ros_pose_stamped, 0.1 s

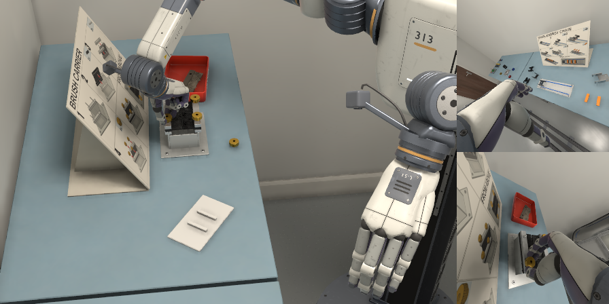R 210 -605 957, 0 0 -100, -100 -9 0, 18, tips 14 29 124, 23 62 125, 7 62 125, -10 40 61, -21 40 55. L 629 68 1285, 0 0 -100, -100 0 0, 96, tips 15 12 123, 21 -106 124, 4 -106 125, -13 -107 122, -28 -104 102. Camera 1237 217 1998, -63 -40 -66, -52 85 -1
right_pose: {position: {x: 0.2104, y: -0.6048, z: 0.9566}, orientation: {x: 0.737, y: -0.675, z: 0.002, w: 0.001}}
right_gripper: {position: 0.0181}
right_thumb: {thumb_x: 0.0136, thumb_y: 0.0291, thumb_z: 0.1240}
right_index: {index_x: 0.0233, index_y: 0.0621, index_z: 0.1246}
right_middle: {middle_x: 0.0067, middle_y: 0.0622, middle_z: 0.1246}
right_ring: {ring_x: -0.0097, ring_y: 0.0402, ring_z: 0.0608}
right_little: {little_x: -0.0211, little_y: 0.0396, little_z: 0.0548}
left_pose: {position: {x: 0.6293, y: 0.0680, z: 1.2849}, orientation: {x: -0.708, y: 0.707, z: 0.000, w: 0.000}}
left_gripper: {position: 0.0960}
left_thumb: {thumb_x: 0.0151, thumb_y: 0.0120, thumb_z: 0.1231}
left_index: {index_x: 0.0211, index_y: -0.1057, index_z: 0.1242}
left_middle: {middle_x: 0.0040, middle_y: -0.1062, middle_z: 0.1253}
left_ring: {ring_x: -0.0125, ring_y: -0.1069, ring_z: 0.1215}
left_little: {little_x: -0.0281, little_y: -0.1044, little_z: 0.1022}

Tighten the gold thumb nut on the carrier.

right_pose: {position: {x: 0.2103, y: -0.6048, z: 0.9566}, orientation: {x: 0.563, y: -0.826, z: 0.001, w: 0.001}}
right_gripper: {position: 0.0031}
right_thumb: {thumb_x: 0.0166, thumb_y: 0.0401, thumb_z: 0.1209}
right_index: {index_x: 0.0228, index_y: 0.0590, index_z: 0.1237}
right_middle: {middle_x: 0.0057, middle_y: 0.0572, middle_z: 0.1226}
right_ring: {ring_x: -0.0098, ring_y: 0.0403, ring_z: 0.0593}
right_little: {little_x: -0.0211, little_y: 0.0406, little_z: 0.0528}
left_pose: {position: {x: 0.6294, y: 0.0679, z: 1.2848}, orientation: {x: -0.708, y: 0.706, z: 0.000, w: 0.000}}
